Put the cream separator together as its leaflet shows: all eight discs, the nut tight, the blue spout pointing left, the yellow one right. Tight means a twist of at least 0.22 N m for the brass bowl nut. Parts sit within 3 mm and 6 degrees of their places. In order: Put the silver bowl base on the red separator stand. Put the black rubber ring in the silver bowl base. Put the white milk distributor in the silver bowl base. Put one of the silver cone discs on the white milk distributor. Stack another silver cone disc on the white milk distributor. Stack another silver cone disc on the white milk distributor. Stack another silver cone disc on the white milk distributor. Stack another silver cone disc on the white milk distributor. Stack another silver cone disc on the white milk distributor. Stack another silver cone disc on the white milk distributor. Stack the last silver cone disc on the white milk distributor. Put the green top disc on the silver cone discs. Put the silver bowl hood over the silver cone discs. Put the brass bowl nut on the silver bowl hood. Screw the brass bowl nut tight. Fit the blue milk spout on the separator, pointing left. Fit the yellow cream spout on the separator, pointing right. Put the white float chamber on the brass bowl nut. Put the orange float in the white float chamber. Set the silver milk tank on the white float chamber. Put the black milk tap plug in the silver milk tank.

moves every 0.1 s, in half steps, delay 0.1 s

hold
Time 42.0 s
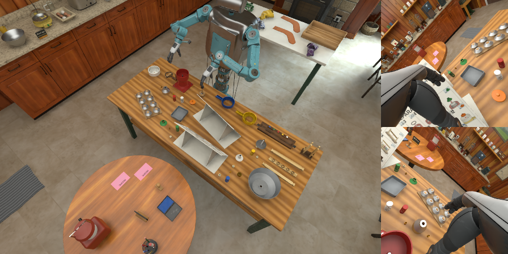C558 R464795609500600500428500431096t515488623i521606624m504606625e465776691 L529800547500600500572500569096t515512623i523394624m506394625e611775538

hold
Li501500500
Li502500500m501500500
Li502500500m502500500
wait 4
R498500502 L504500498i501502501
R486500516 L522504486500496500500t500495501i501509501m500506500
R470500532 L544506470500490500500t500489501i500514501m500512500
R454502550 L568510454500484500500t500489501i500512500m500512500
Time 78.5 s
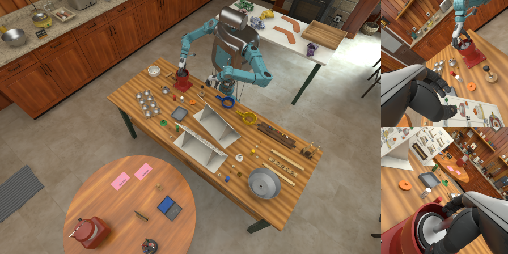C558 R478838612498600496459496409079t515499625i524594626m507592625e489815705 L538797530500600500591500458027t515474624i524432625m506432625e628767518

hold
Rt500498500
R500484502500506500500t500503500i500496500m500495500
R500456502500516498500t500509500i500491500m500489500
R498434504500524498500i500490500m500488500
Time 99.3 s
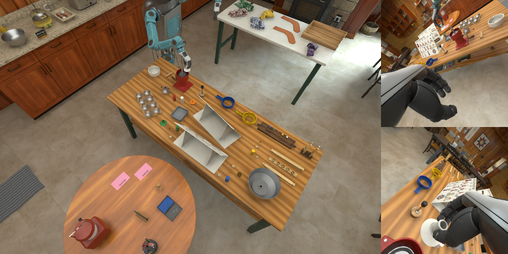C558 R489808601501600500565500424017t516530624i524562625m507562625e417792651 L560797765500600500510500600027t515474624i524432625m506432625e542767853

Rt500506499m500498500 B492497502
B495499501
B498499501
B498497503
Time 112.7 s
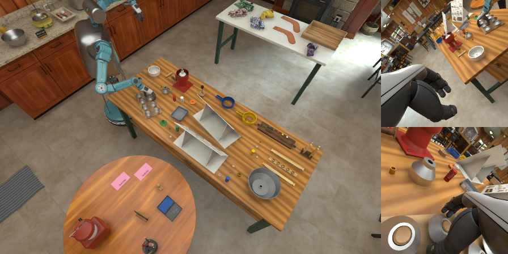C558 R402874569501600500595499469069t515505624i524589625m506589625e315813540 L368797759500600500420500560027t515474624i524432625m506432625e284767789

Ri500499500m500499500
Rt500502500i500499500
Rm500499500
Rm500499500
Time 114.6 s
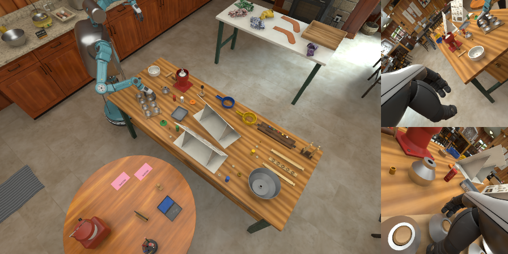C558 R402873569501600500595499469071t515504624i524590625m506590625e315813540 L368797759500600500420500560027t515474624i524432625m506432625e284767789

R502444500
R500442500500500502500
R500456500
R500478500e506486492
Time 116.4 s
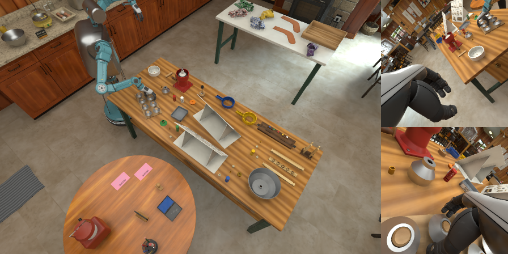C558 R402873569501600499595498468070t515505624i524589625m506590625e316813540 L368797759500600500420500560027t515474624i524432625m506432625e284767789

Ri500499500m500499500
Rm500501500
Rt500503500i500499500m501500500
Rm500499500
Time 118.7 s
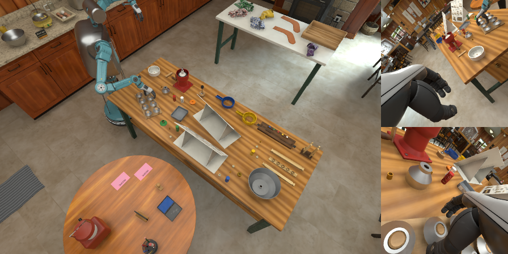C558 R402867569501600500595499468070t515504624i524589625m507590625e316811538 L368797759500600500420500560027t515474624i524432625m506432625e284767789

R500468500
R500488500
hold
hold
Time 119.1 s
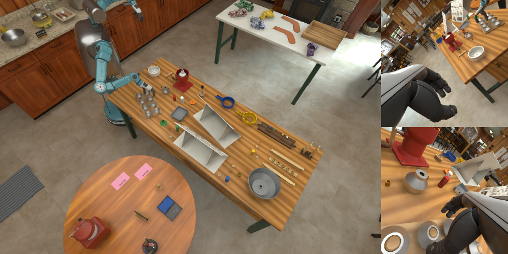C558 R402861569501600500595500468070t515504624i524589625m507590625e317808537 L368797759500600500420500560027t515474624i524432625m506432625e284767789

R500520500
R500540500
R500552500500500498500
R500550500e496516510
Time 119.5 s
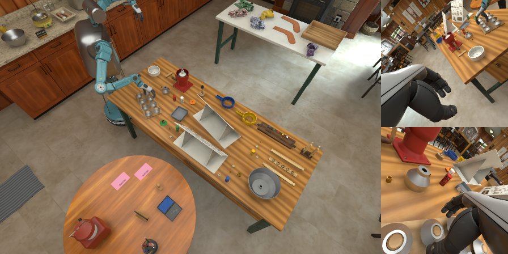C558 R402866569500600500595500468070t515504624i524589625m507590625e317809537 L368797759500600500420500560027t515474624i524432625m506432625e284767789

R498538500
R500524500
hold
hold
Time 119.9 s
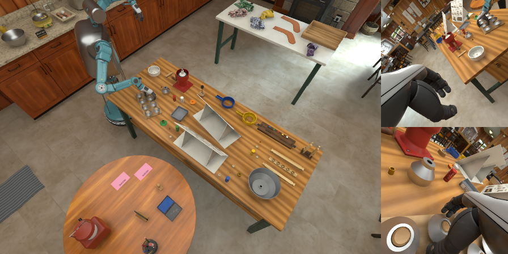C558 R402873569501600500595499468070t515504624i524589625m507590625e316812539 L368797759500600500420500560027t515474624i524432625m506432625e284767789

hold
Rt500506500i500494500m500495500
hold
Rm500495500
Rt500502500i500499500m500499500
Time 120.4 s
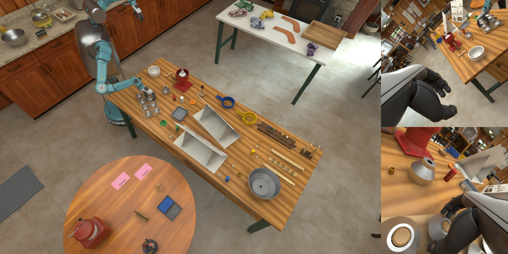C558 R402873569501600500595499468061t515508624i524584625m507585625e316812539 L368797759500600500420500560027t515474624i524432625m506432625e284767789

Rt500501500m500501500
Rt500502500i500499500m500499500
Rm500499500
hold
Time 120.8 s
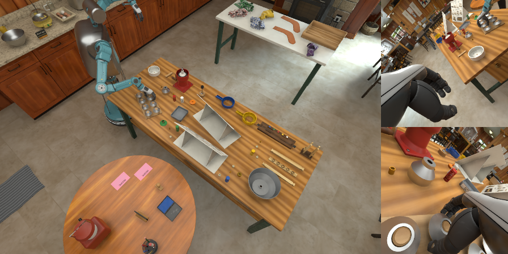C558 R402873569501600500595499468060t515509624i524583625m507585625e316812539 L368797759500600500420500560027t515474624i524432625m506432625e284767789

hold
Rt500501500
Rt500499500
Ri500501500m500501500
Rt500498500i500502500m500502500
Rt500497500i500503500m500503500
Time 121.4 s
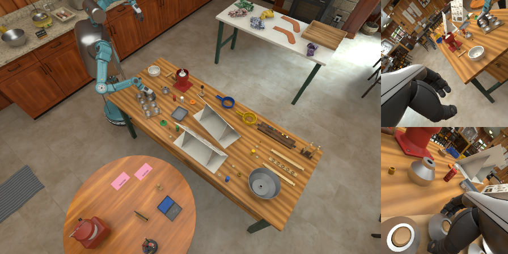C558 R402873569501600500595499468061t515508624i524583625m507585625e316812539 L368797759500600500420500560027t515474624i524432625m506432625e284767789

Rt500497500i500504500m500504500
Ri500504500
Rm500501500
hold
hold
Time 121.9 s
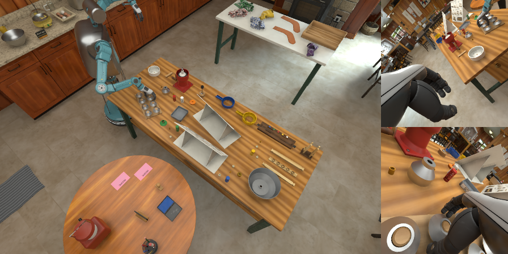C558 R402873569501600500595499468068t515505624i524589625m507589625e316812539 L368797759500600500420500560027t515474624i524432625m506432625e284767789

hold
R500498500
Rt500505500i500495500m500495500
R500498500
Rt500502500i500499500m500499500
Rt500502500i499500500m500501500
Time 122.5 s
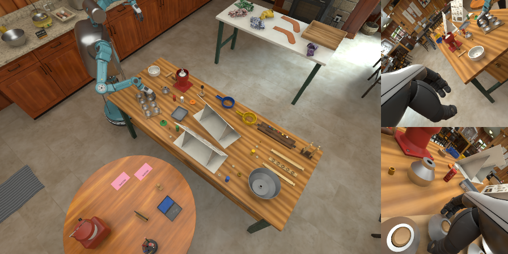C558 R402873569501600500595499468061t515508624i524585625m507585625e316812539 L368797759500600500420500560027t515474624i524432625m506432625e284767789

Ri500499500m500499500
Rm500499500
Rt500502500i500499500
hold
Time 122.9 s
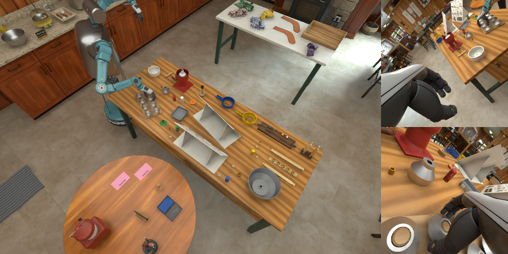C558 R402873569501600500595499468061t515509624i524584625m507585625e316812539 L368797759500600500420500560027t515474624i524432625m506432625e284767789

hold
R500498500t500503500i500499500m500499500
R500494500
R500480500t500503500
R502462500t500503500i500499500m500498500
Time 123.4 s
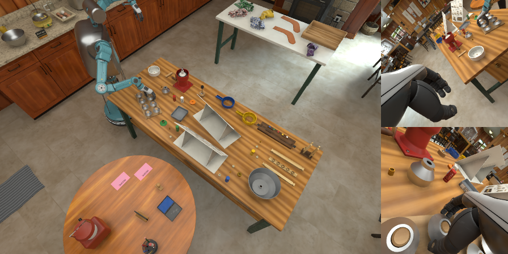C558 R402872569501600500595499468059t515510624i524584625m507585625e316812539 L368797759500600500420500560027t515474624i524432625m506432625e284767789

R506438504t500503500i500499500m500498500
R512424508i500498500m500498500
R514442508t500501500i500499500m500499500e524480488
Rt500502500i500498500m500498500
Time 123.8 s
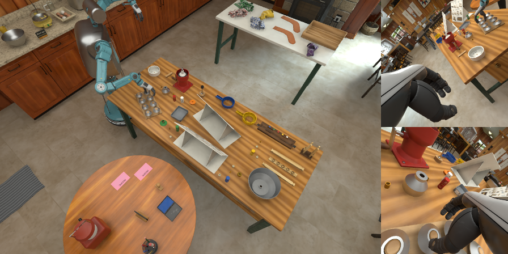C558 R404859570502600500595498468054t515513624i524582625m507583625e318809537 L368797759500600500420500560027t515474624i524432625m506432625e284767789

Rt500499500i500499500m500499500
R500500500t500502500i500499500m500499500
R492498494t499500500i500501500m500501500
R482498486500500502500t500496500i500504500m500504500
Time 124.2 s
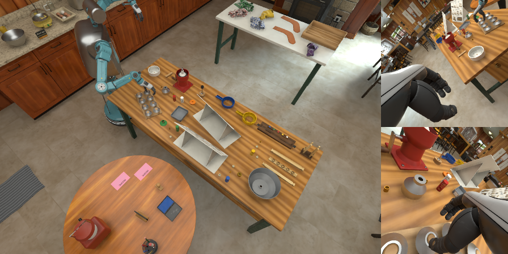C558 R404858570501600500595499468052t515514624i524581625m506582625e320807536 L368797759500600500420500560027t515474624i524432625m506432625e284767789

R482500486t500491500i500508500m500507500
R492502492500500502500t500490500i500508500m500507500
Ri500505500
R500500500
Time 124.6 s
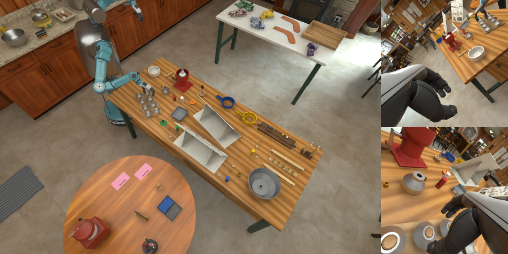C558 R402858568500600500595500468068t515506624i524589625m507589625e316807536 L368797759500600500420500560027t515474624i524432625m506432625e284767789

hold
R500506502
R500530502
R502552504500500498500
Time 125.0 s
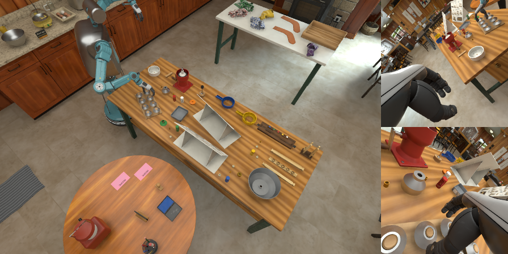C558 R402859568500600500595500468071t515504624i524590625m507590625e316807536 L368797759500600500420500560027t515474624i524432625m506432625e284767789

R502562504
R500562504500500498500e496522512
R500546502e498514508
R500526500
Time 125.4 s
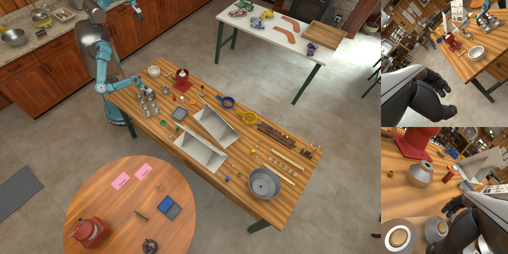C558 R402871569501600500595499468071t515504624i524590625m507590625e316811539 L368797759500600500420500560027t515474624i524432625m506432625e284767789

R500510500
hold
hold
Rt500505500i500496500m500496500
Rt500506500i500495500m500495500
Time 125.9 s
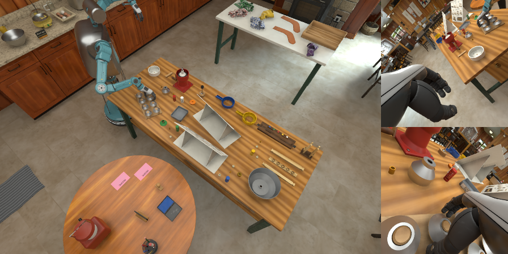C558 R402873569501600500595499468071t515504624i524590625m507590625e316812539 L368797759500600500420500560027t515474624i524432625m506432625e284767789

Ri500495500m500495500
Rt500501500i500499500m500499500
Rt500501500i500499500m500499500
hold
hold
Rt500502500
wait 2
Rt500502500i500499500m500498500
R500494500
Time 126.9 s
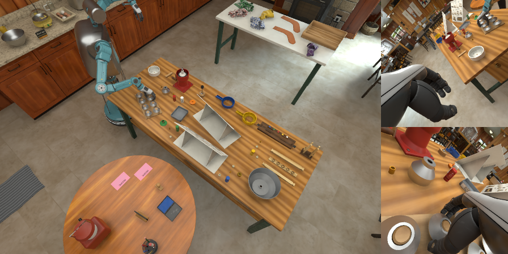C558 R402873569501600500595499468060t515509624i524584625m506585626e316812539 L368797759500600500420500560027t515474624i524432625m506432625e284767789

R500480500t500503500
R502460500i500499500
R506436504
R512422508
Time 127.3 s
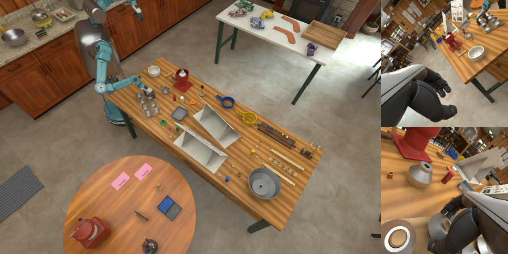C558 R402867569501600500595499468059t515510624i524584625m506585626e316811538 L368797759500600500420500560027t515474624i524432625m506432625e284767789

R518436510e530478486
R522456514
R534464520
R548460528
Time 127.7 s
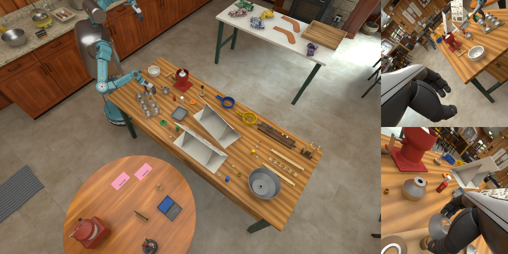C558 R406855571501600500595499468059t515510624i524584625m506585626e321807536 L368797759500600500420500560027t515474624i524432625m506432625e284767789

R564456538
R574454544e610454501
R568458540
R556464534e582440506
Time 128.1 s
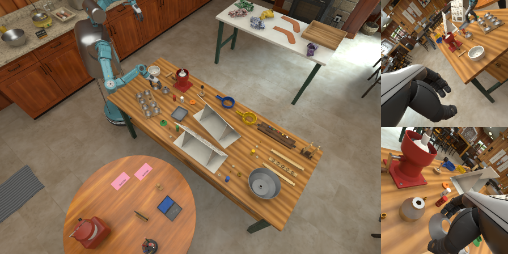C558 R420846579501600500595499468059t515510624i524584625m506585626e340801536 L368797759500600500420500560027t515474624i524432625m506432625e284767789

R548468530e568442510
R550468526e554482520
R552468528e544540538
R552470534e544564550
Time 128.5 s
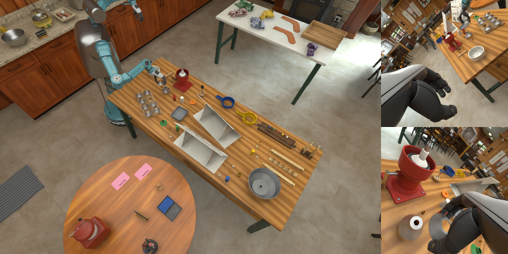C558 R430839585501600499595499468059t515510624i524584625m506585626e355792538 L368797759500600500420500560027t515474624i524432625m506432625e284767789

R560464538e554554562
R572458544e568538572
R580452550
R582448550500500500500
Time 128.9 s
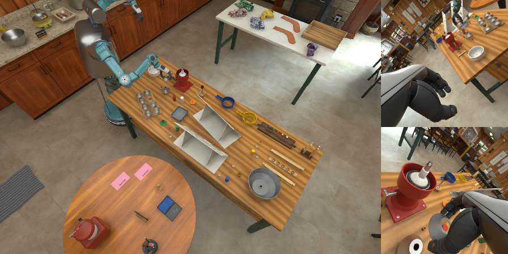C558 R444832593500600500595500468059t515510624i524584625m506585626e367803550 L368797759500600500420500560027t515474624i524432625m506432625e284767789

R582448550
R582450550
R580454548
R578460546
